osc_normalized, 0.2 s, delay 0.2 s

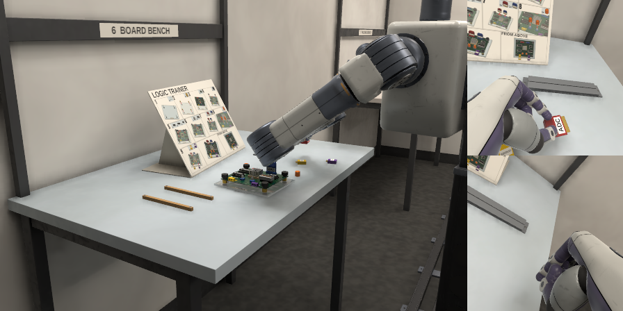R 471 -310 164, 0 0 -100, 100 0 0, 0, tips 21 44 80, 17 47 124, 6 44 74, -10 40 66, -23 39 60. L 487 -106 79, 30 -67 -68, -91 -41 0, 3, tips 15 -33 124, 16 -57 125, 7 -44 64, -10 -41 57, -21 -40 52. Base. Camera -324 1189 433, 64 -72 -27, -75 -66 0

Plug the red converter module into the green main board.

[0.000, 0.000, 0.000, 0.000, 0.000, 0.000, 1.00, 0.000, 0.000, 0.000, 0.000, 0.000, 0.000, 0.000, 0.000, 0.000, 0.000, 0.000, 0.000, 0.000, 0.000, 0.000, -0.001, 0.002, 0.055, 0.000, 0.000, 0.000, 1.00, 0.000, 0.000, 0.000, 0.000, 0.000, 0.000, 0.000, 0.000, 0.000, -0.001, -0.013, -0.006, -0.003, -0.008, -0.008, 0.000, 0.000, 0.000]
